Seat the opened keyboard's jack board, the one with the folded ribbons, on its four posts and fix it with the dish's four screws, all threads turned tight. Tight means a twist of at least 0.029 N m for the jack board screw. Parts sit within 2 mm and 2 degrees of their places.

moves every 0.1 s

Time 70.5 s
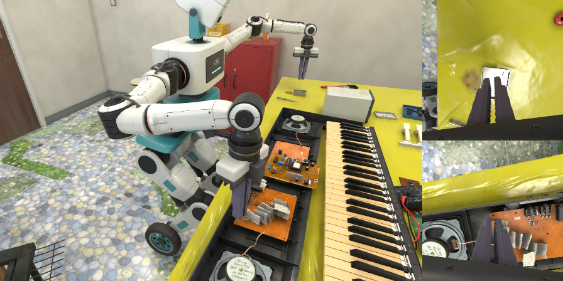C530 R518613365500600500566500575006e448560390 L632606626500600500599500489008e557535630

R502502499
R501505499
R500508500
R500509500
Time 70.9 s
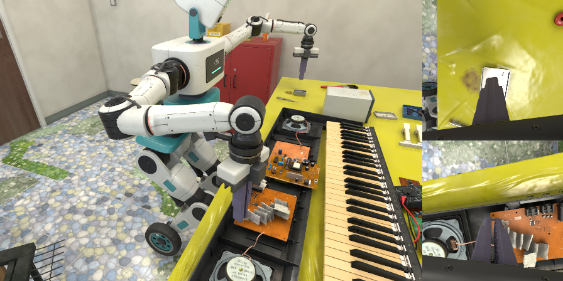C530 R518614365500600500566500575006e448560390 L632606626500600500599500489000e557535630

R500508500
R500507500
R500506500
R500504500
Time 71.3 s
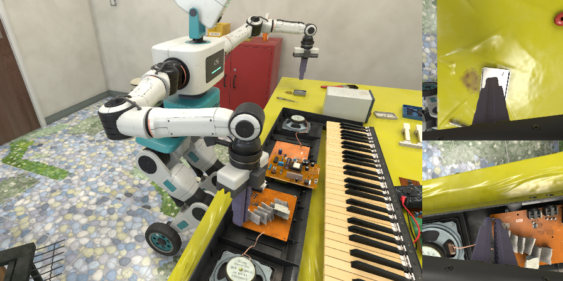C530 R518618365500600500566500575006e448561390 L632606626500600500599500489000e557535630

R500503500
R500503500
R500503500
hold
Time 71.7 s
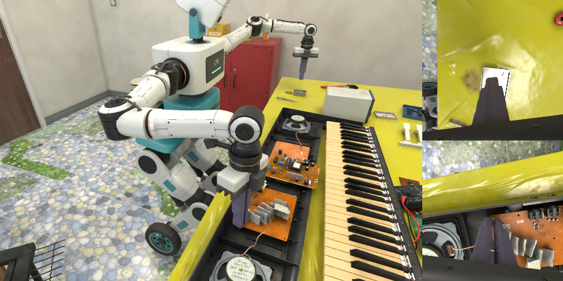C530 R518619365500600500566500575006e448561390 L632606626500600500599500489000e557535630

hold
R499500499500522500500
R497500498500546500500
R496500498500554500500
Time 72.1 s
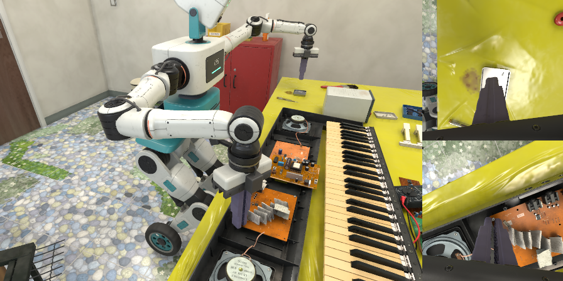C530 R518619364500600500587500549006e447561390 L632606626500600500599500489000e557535630

R496500499500554500500
R496500500500554500500
R496500501501554500500
R496499502501554500500
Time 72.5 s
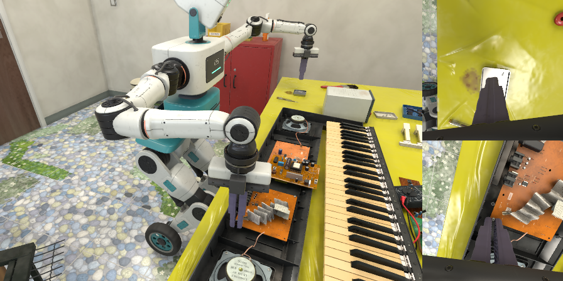C530 R516619364500600500595500469006e446561390 L632606626500600500599500489000e557535630

R497499502500550500500
R498499502500531500500
R500499501500511500500
R500499500
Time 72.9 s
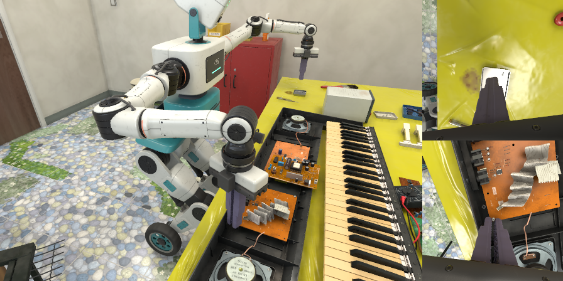C530 R515619365500600500569500428006e445561390 L632606626500600500599500489000e557535630

hold
R500499500500500500504
hold
R501499500500497500500
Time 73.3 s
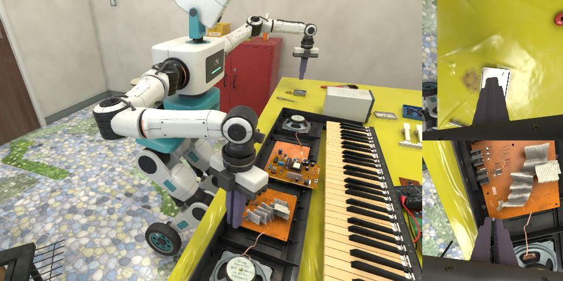C530 R515619365500600500569500428007e445561390 L632606626500600500599500489000e557535630

R502500501500482500500
R503501501500466500500
R503501502500459500500
R503500502500457500500
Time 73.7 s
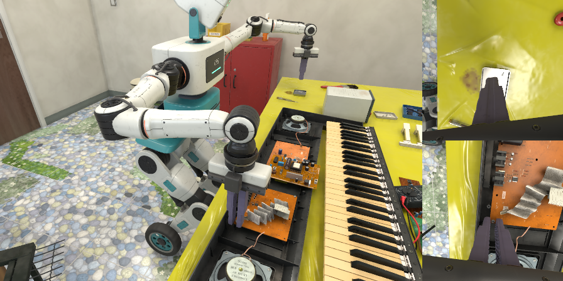C530 R516619365500600500590500456010e446561390 L632606626500600500599500489000e557535630

R502500501500456500500
R501501500500455500500
R501501500500454500500
R501500501500454500500
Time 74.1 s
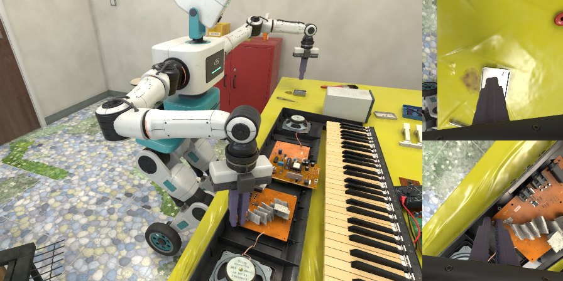C530 R517619365500600500595500531010e446561390 L632606626500600500599500489000e557535630

R501500501500454500500
R501500501500457500500
R501501500500473500500
hold
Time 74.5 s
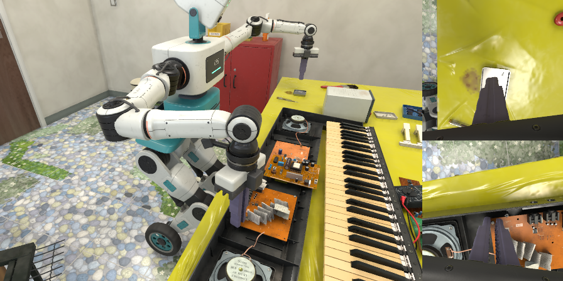C530 R517619366500600500564500577010e447562390 L632606626500600500599500489000e557535630

R500500500
hold
R500500500500500500496
R500500500
hold
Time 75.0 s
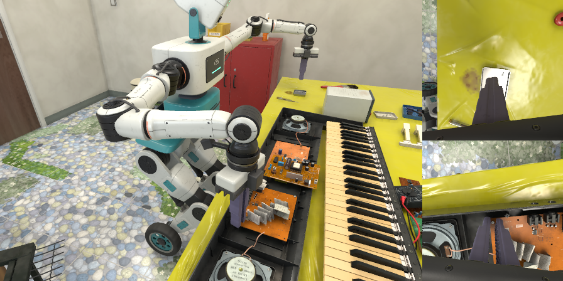C530 R517619366500600500561500579010e447562390 L632606626500600500599500489000e557535630

hold
R500500500500504500500
R500500500500522500500
R499500500500541500500
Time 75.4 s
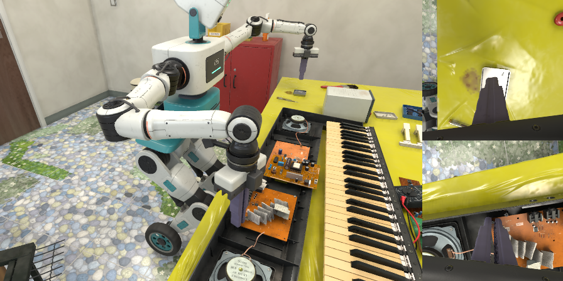C530 R517619366500600500567500574006e447562390 L632606626500600500599500489000e557535630

R499500500500549500500
R499500500500551500500
R498500500500551500500
R499500500500551500500
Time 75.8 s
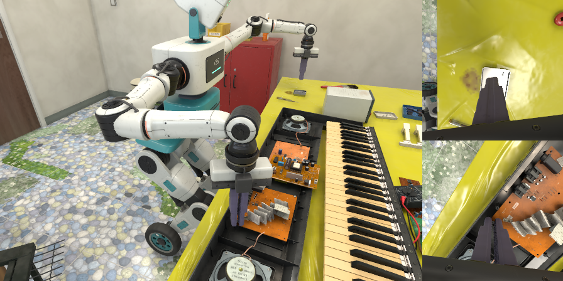C530 R516619365500600500600500500006e446562390 L632606626500600500599500489000e557535630

R499500501501551500500
R499500501501551500500
R499500501500551500500
R499500501500551500500
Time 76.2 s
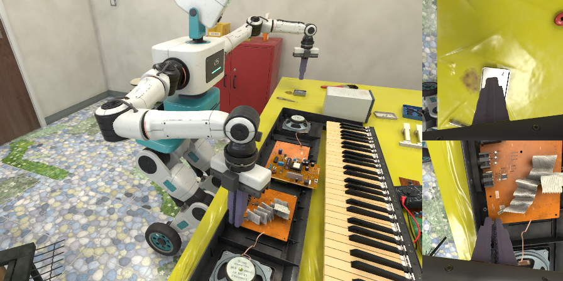C530 R516619366500600500571500429006e446562390 L632606626500600500599500489000e557535630

R499500501500551500500
R500500501500551500500e498496500
R500500502500551500500
R500500502500551500500
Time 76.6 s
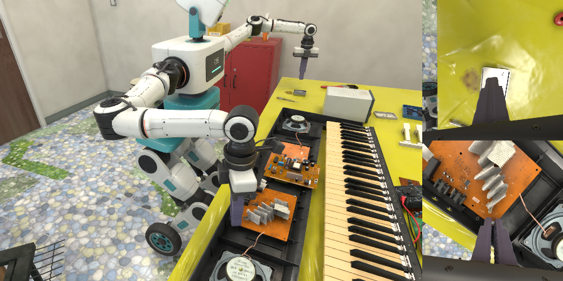C530 R516619366500600500501500400006e445561390 L632606626500600500599500489000e557534630

R500500501500551500500
R501500501500551500500
R501500501500551500500
R501500501500551500500
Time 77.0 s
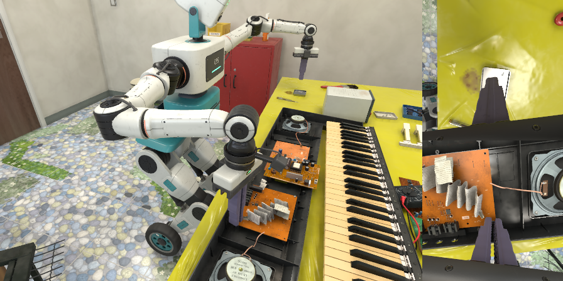C530 R516620367500600500437500422006e445561390 L632606626500600500599500489000e557534630

R501500501500551500500
R501500500500548500500
R501500500500530500500
hold
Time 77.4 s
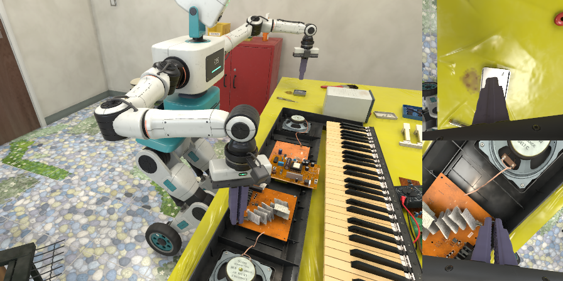C530 R516620367500600500401500485006e445561390 L632606626500600500599500489000e557534630

R500500500
hold
R500500500500500500510
R500500500500500500504
R500500500500497500500
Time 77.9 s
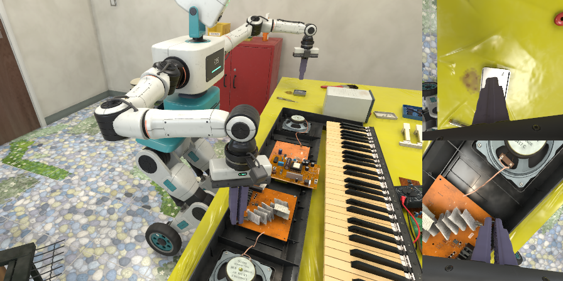C530 R516620367500600500401500486006e445561390 L632606626500600500599500489000e557534630

R499500500500478500500
R499500500500459500500
R499500499500451500500
R499500499500449500500
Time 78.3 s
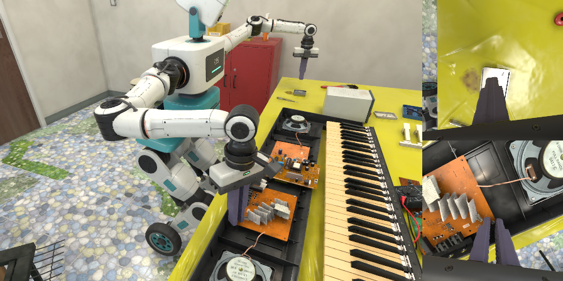C530 R516620367500600500421500439010e445561390 L632606626500600500599500489000e557534630

R499500499500449500500
R499500499500449500500
R499500498500449500500
R500500498500449500500
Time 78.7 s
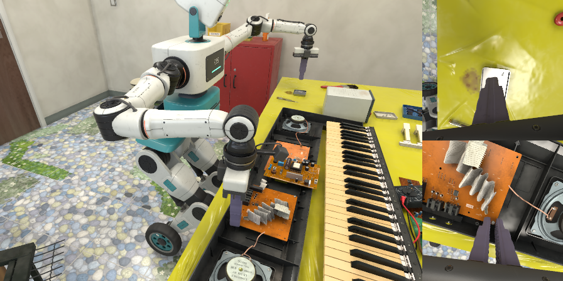C530 R516620366500600500487500401010e445561390 L632606626500600500599500489000e557534630

R500500499500449500500
R501500499500449500500
R501500499500449500500
R501500499500449500500
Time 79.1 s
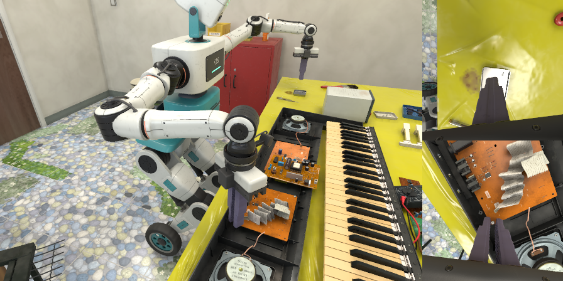C530 R516620366500600500560500420010e445562390 L632606626500600500599500489000e557534630

R501500500500449500500
R501500500500449500500
R501500500500449500500
R501500500500449500500
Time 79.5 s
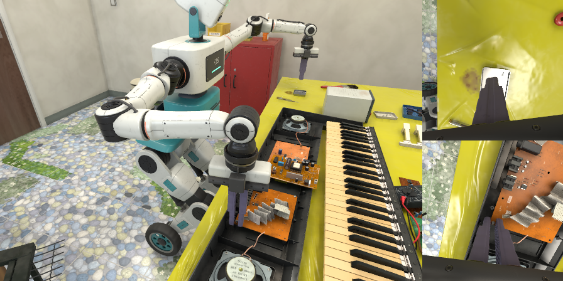C530 R516619366500600500599500486010e446562390 L632606626500600500599500489000e557534630

R501500500500449500500
R502500500500449500500
R502500500500449500500
R501500501500452500500
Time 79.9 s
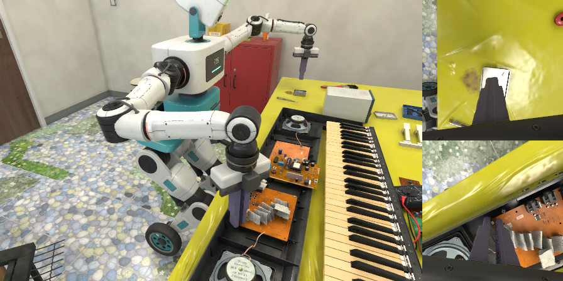C530 R517619366500600500580500560010e447563390 L632606626500600500599500489000e557534630

R500500501500470500500
hold
hold
hold
R500500500500500500496
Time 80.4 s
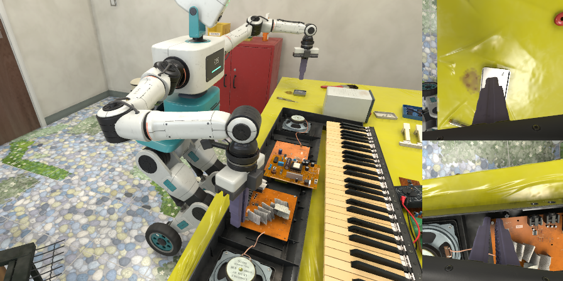C530 R517620366500600501561499579010e447563390 L632606626500600500599500489000e557534630

hold
hold
hold
R500500500
hold
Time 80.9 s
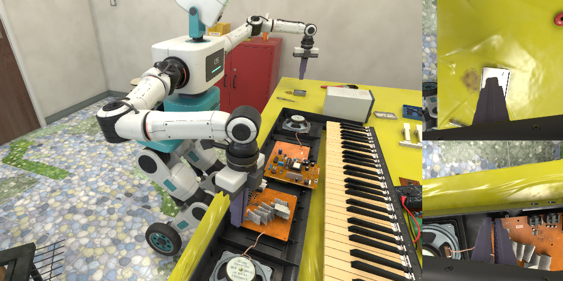C530 R517620366500600501561499579006e447563390 L632606626500600500599500489000e557534630

R500500500500512500500e498496499
R499501499500533500500
R499501499500546500500
R499501499500550500500
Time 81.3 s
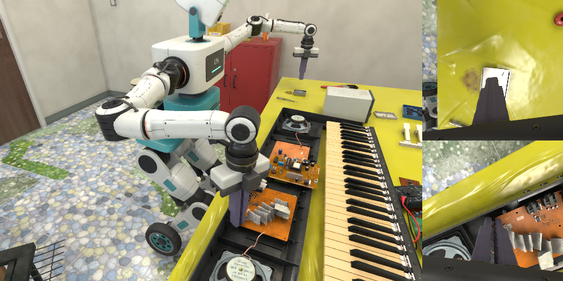C530 R517620366501600500588499547006e446562390 L632606626500600500599500489000e557534630

R499501499500551500500
R498501499500551500500
R498501500500551501500
R498501500500551501500
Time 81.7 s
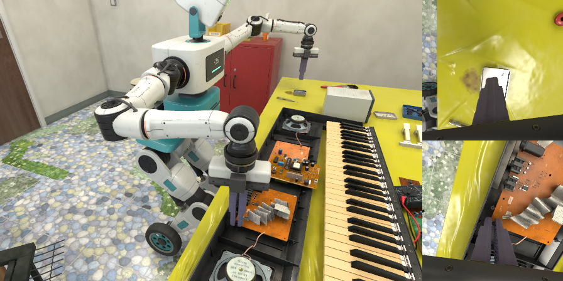C530 R516620366500600500596500471006e446562390 L632606626500600500599500489000e557534630

R499501500500551500500
R499501500500551500500
R499501501500551500500
R499501501500551500500
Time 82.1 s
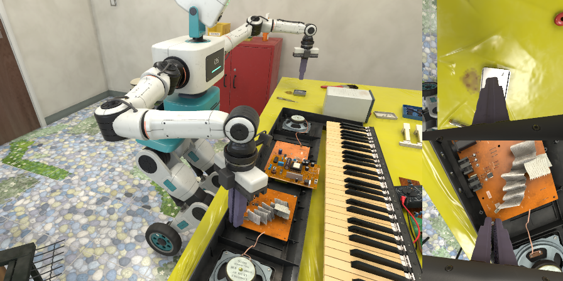C530 R516620366500600500548500412006e445562390 L632606626500600500599500489000e557534630

R499501501500551500500
R499501501500551500500
R499501501500551500500
R500501501501551500500
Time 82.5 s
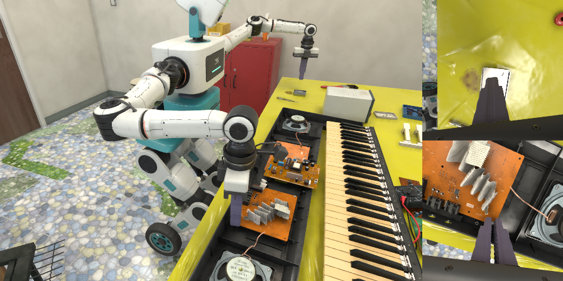C530 R516620366501600500472500404006e445562390 L632606626500600500599500489000e557534630

R500501501501551500500
R500501501500551501500
R500501501500551501500
R501501501500551500500
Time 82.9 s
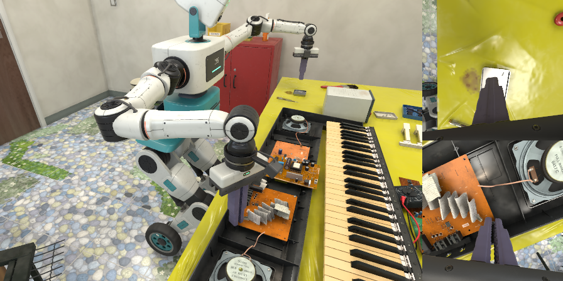C530 R516620367500600500412500452006e445562390 L632606626500600500599500489000e557534630

R500501500500540500500
R500501500500519500500
hold
hold
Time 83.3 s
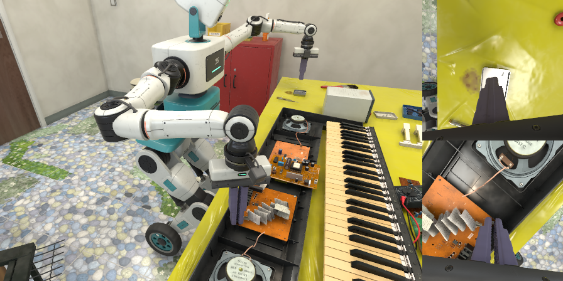C530 R516620367501600500401501486006e445562390 L632606626500600500599500489000e557534630

R500501500501500500504
hold
R499501500500496501500
R499500500500477500500
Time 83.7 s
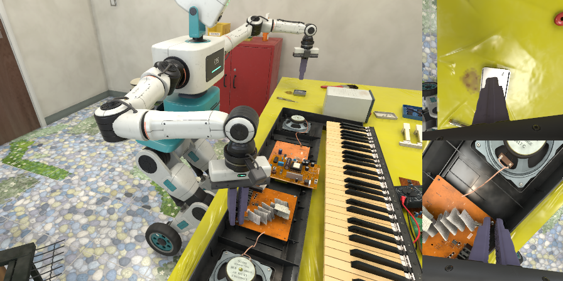C530 R516620367500600501401500486010e445562390 L632606626500600500599500489000e557534630

R500499500500458500500
R500499499499450500500e499497499
R500500499500449499500
R499500499500449499500
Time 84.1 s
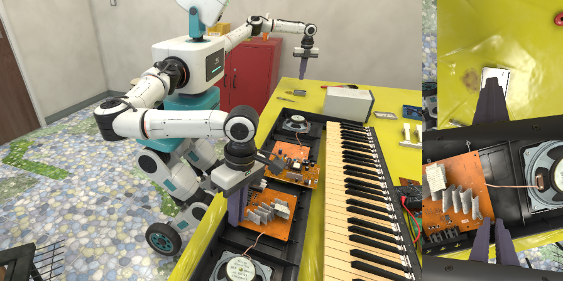C530 R516620367500600500434500424010e445561390 L632606626500600500599500489000e557534630

R499501499500449500500
R500500499500449500500
R500500499500449500500
R500500499500449500500
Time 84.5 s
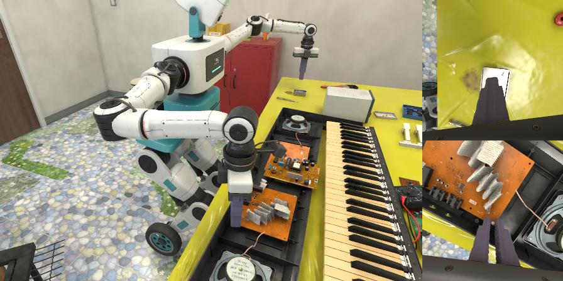C530 R516620366500600500507500400010e445562390 L632606626500600500599500489000e557534630

R500500499500449500500
R500500499499449500500
R501500499499449500500
R501500499500449500500
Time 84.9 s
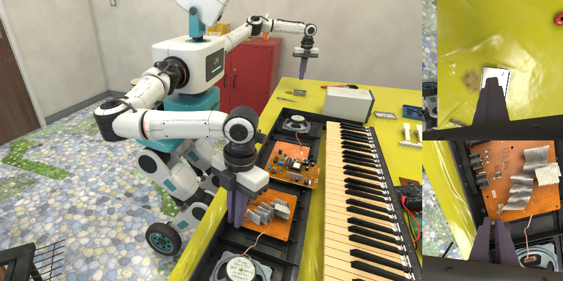C530 R516620366500600500568500427010e445562390 L632606626500600500599500489000e557534630

R501500499500449500500
R501500500500449500500
R502500500500449500500
R502500500500449500500
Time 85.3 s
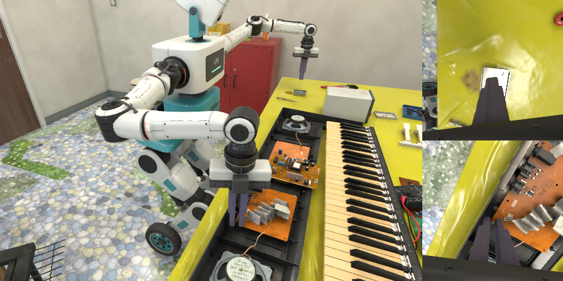C530 R516620365500600500600500506010e446562390 L632606626500600500599500489000e557534630

R501500500500449500500e501498499
R501500501500449500500
R501500501500453500500
R500500500500471500500
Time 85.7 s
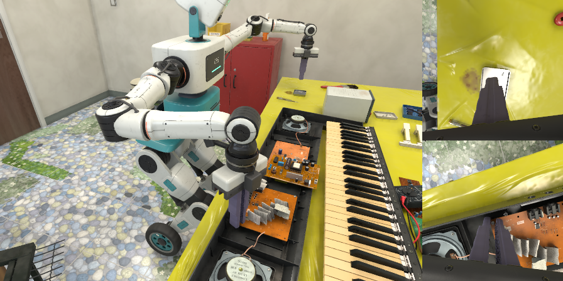C530 R517620366500600501568499573010e446562390 L632606626500600500599500489000e557534630

R500500500500490500500
R500500500
hold
R500500500499500500496
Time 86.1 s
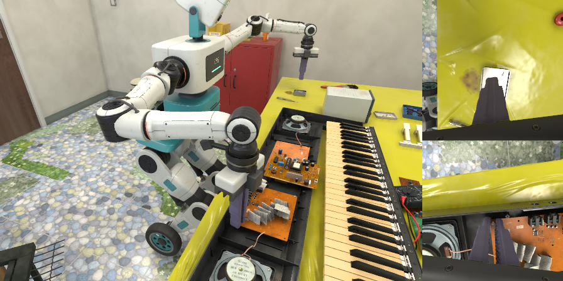C530 R517620366500600501561499579010e446562390 L632606626500600500599500489000e557534630

R500500500
hold
hold
R500500500501504500500
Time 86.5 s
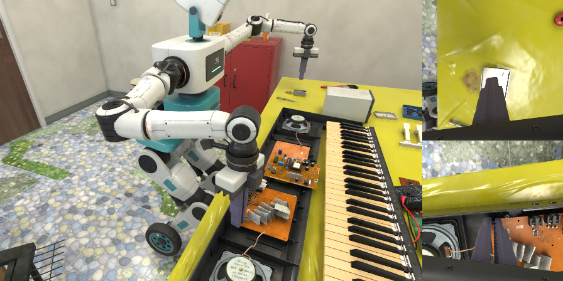C530 R517620366500600500561500579006e446562390 L632606626500600500599500489000e557534630

R499500499501522500500
R499500499500541500500
R499500499500550500500
R499500499500551500500
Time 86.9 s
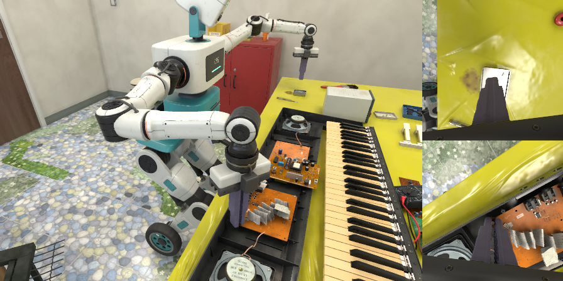C530 R517620366501600500593499538006e446562390 L632606626500600500599500489000e557534630

R499500499500551500500
R498500500500551500500
R498500500500551500500
R499500500500551501500
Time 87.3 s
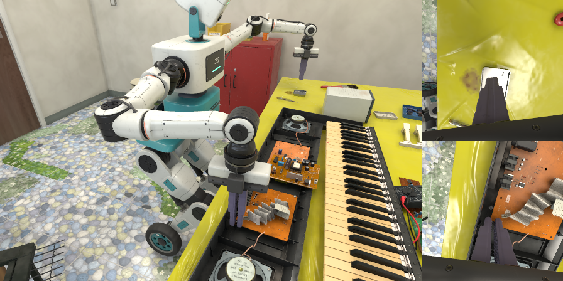C530 R516620366501600500592499462006e445562390 L632606626500600500599500489000e557534630

R499500500500551501500
R499500501500551500500
R499500501500551499500
R499500501500551500500
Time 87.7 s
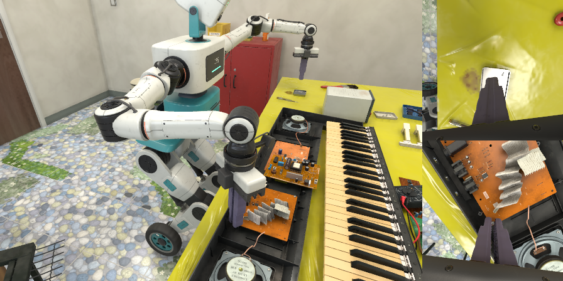C530 R516620366500600500538500408006e445562390 L632606626500600500599500489000e557534630

R499500501500551500500
R500500501500551500500
R500500501500551500500
R500500501501551500500
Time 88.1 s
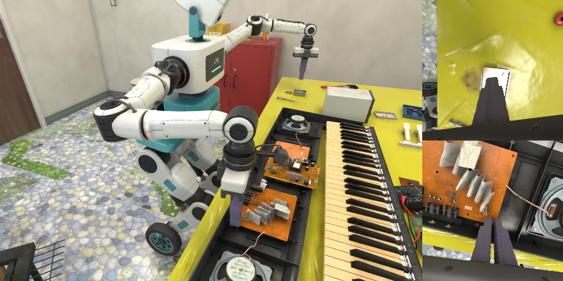C530 R516620366500600500472500404006e445562390 L632606626500600500599500489000e557534630

R500500501501551500500e500497499
R500500501500551500500
R501500501500551501500
R501500500500548501500
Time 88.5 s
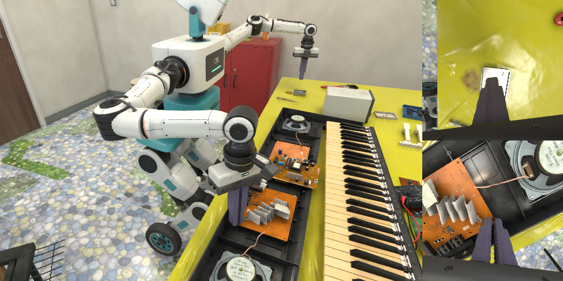C530 R516620367500600500408501461006e445562390 L632606626500600500599500489000e557534630

R500500500500529500500
R500500500500510500500
hold
hold
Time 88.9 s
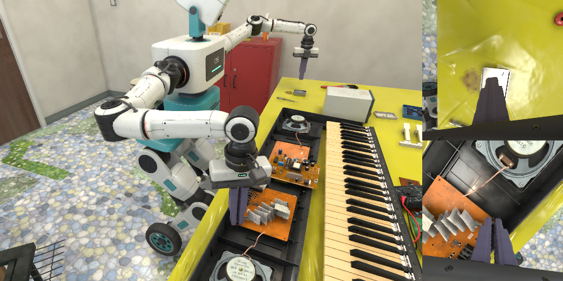C530 R516620367500600500401500487006e445562390 L632606626500600500599500489000e557534630

R500500500500499500504
hold
R500500500500497500500
R499500500500479500500
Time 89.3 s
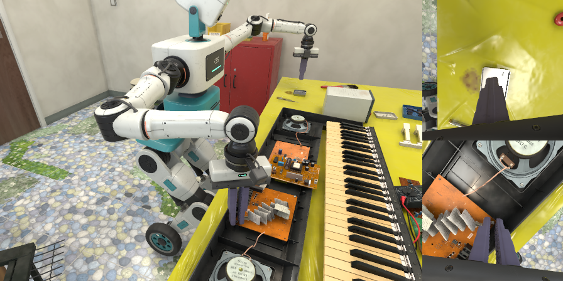C530 R516620367500600500401500484010e445562390 L632606626500600500599500489000e557534630

R499499500500459500500
R499499499500450500500
R499500499500449500500
R499501499500449500500
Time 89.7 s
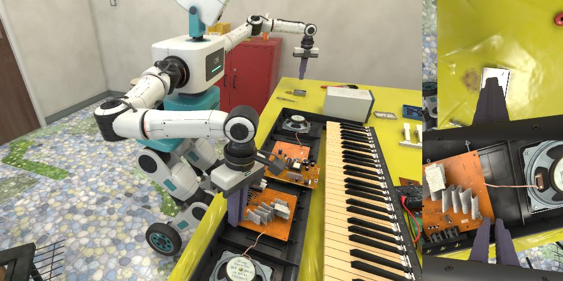C530 R516620367500600500434500425010e445562390 L632606626500600500599500489000e557534630

R499500499500449499500
R500500499500449499500
R500500499500449500500
R500500499499449500500
